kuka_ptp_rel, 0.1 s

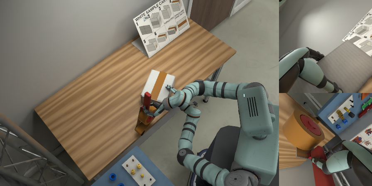R joints 73 20 -30 108 59 -108 -40, 607 -2 252, 96 -16 -22, 0 82 -57, 0, tips 36 33 100, 15 50 105, 4 41 101. L joints 72 -1 -82 71 -26 -80 129, 535 -233 66, 81 -38 -45, -41 19 -89, 78, tips 13 6 105, 18 -85 106, 3 -85 105. Torso joints 164. Base. Camera 387 535 1419, 21 -45 -87, -93 -36 -4

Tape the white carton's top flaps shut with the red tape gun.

R: PTP_REL {A1 1.13, A2 -0.73, A3 -1.94, A4 -1.53, A5 0.02, A6 -2.05, A7 -0.22}
R: GRIP(0.0)
L: GRIP(63.0)
L: SET_index({index_x -0.9, index_y 0.0, index_z -0.3})
